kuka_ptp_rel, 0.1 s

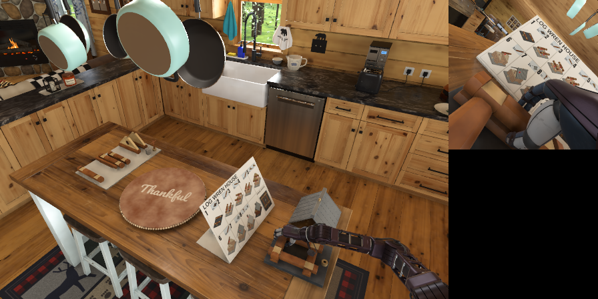R joints -32 53 40 99 39 -39 22, 373 -573 977, 33 -22 -92, 81 -43 39, 41, tips 13 12 105, 20 66 105, 5 66 106, -9 35 49, -19 35 45. Torso joints 732. Base. Camera 648 218 2043, -3 -82 -58, -100 4 -1

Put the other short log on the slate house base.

PTP_REL {A1 -0.44, A2 0.38, A3 0.88, A4 0.55, A5 0.50, A6 -0.75, A7 0.06}
GRIP(42.0)
SET_ring({ring_x 0.1, ring_y 1.4, ring_z -1.1})
SET_little({little_x -1.1, little_y 0.4, little_z -1.4})
